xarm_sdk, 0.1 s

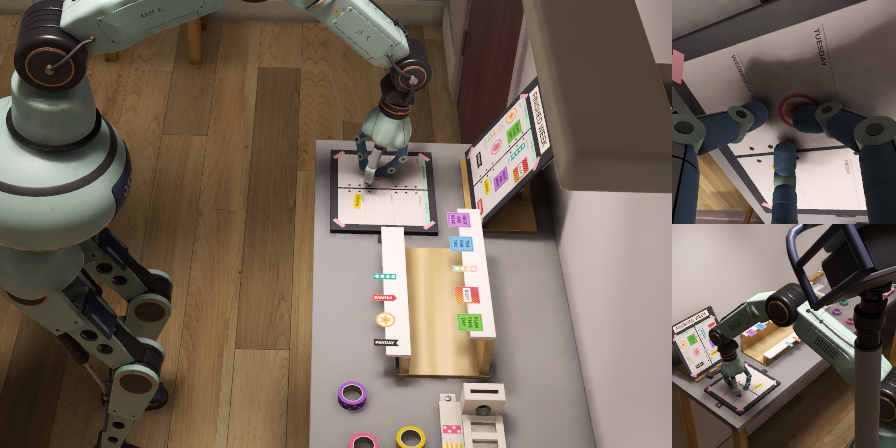R 536 44 27, -20 -4 -98, 65 -75 -11, 25, tips 0 -22 147, 14 8 144, -20 12 147. Base. Camera 421 -1556 1467, 2 71 -70, 100 0 4
arm.set_servo_cartesian([535.7, 44.4, 27.0, -173.7, 10.2, 42.1])
arm.set_gripper_position(149)
arm.move_thumb(0.0, -22.1, 146.7)
arm.move_index(14.1, 7.8, 143.9)
arm.move_middle(-19.6, 12.2, 146.9)
base.move(0.0, 0.0, 0.0)

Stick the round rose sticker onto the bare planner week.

arm.set_servo_cartesian([532.3, 42.6, 22.9, -174.3, 9.3, 42.5])
arm.set_gripper_position(255)
arm.move_thumb(0.0, -23.2, 147.3)
arm.move_index(35.1, 23.8, 149.8)
arm.move_middle(-20.1, 11.6, 147.0)
base.move(0.1, 0.0, 0.0)
